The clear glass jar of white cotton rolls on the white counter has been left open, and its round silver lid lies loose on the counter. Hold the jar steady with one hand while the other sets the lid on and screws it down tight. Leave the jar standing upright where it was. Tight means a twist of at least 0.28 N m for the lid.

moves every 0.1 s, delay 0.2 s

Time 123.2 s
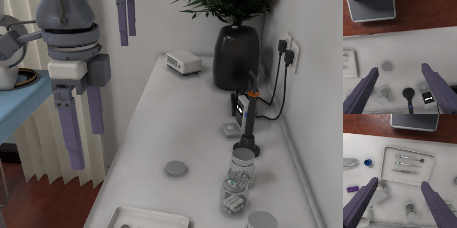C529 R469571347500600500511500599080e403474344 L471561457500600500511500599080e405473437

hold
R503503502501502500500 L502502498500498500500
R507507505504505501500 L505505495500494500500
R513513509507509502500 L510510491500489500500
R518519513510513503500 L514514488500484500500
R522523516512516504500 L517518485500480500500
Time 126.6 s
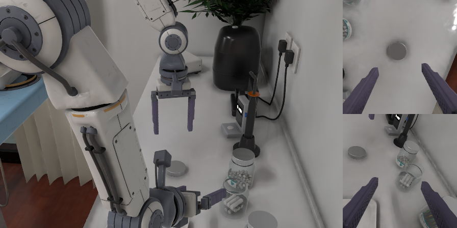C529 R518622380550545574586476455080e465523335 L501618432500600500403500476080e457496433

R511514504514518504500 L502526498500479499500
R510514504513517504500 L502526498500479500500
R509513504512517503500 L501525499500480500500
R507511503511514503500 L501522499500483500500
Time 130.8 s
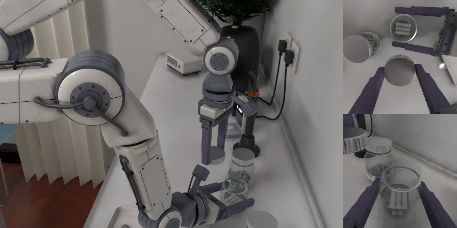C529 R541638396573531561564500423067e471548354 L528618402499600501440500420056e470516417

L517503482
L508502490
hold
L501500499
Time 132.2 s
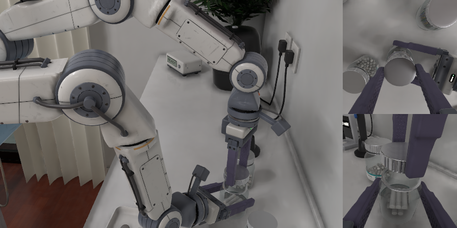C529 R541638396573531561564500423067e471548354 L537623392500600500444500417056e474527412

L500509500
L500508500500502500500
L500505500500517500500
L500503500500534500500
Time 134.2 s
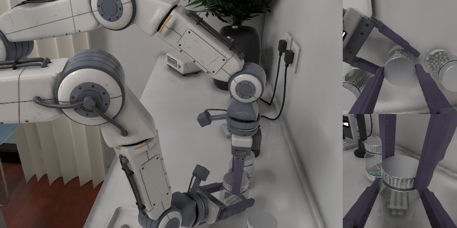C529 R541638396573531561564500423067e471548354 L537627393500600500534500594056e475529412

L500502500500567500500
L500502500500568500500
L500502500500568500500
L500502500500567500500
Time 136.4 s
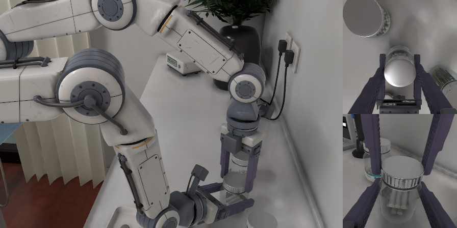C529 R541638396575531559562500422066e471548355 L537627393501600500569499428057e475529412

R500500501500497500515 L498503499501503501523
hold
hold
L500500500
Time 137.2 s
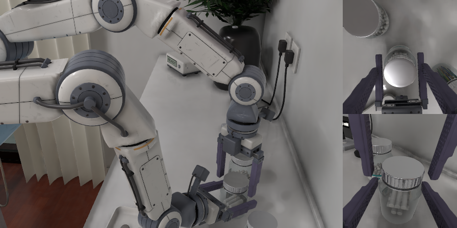C529 R540637396573531561564500423080e471548354 L537628393500600500567500426080e475530412

R473487478 L495462502
R468482474 L491454503
R466479473 L487453504
R469478475 L483457505
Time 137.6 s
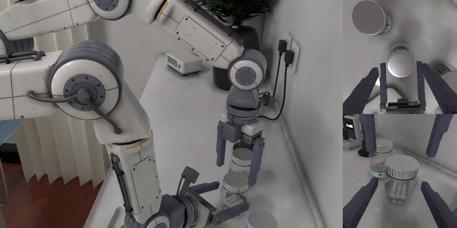C529 R532633389573531561564500423080e471542349 L535616393500600500567500426080e472521413

R473479478 L480464506
R481482484 L482475506
R488487490 L487485505
R494493496 L493493503
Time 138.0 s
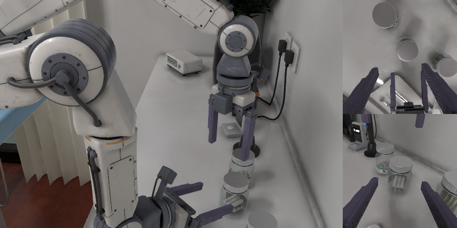C529 R522626380573531561564500423080e469533342 L529603395500600500567500426080e465509415

hold
hold
hold
hold
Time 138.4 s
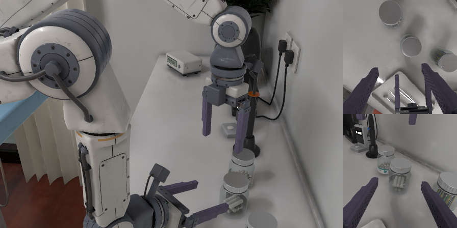C529 R521624379573531561564500423080e469531341 L527601396500600500567500426080e463506415

hold
hold
hold
hold
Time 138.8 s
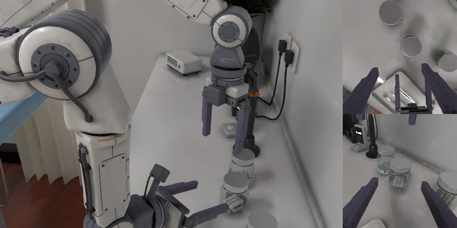C529 R521624379573531561564500423080e469531341 L527601396500600500567500426080e463506415

hold
hold
hold
hold
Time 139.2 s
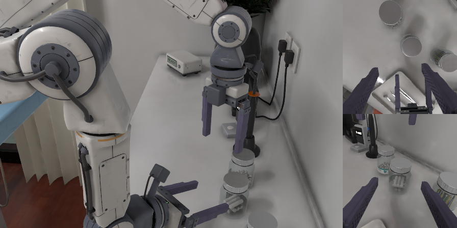C529 R521624379573531561564500423080e469531341 L527601396500600500567500426080e463506415

done
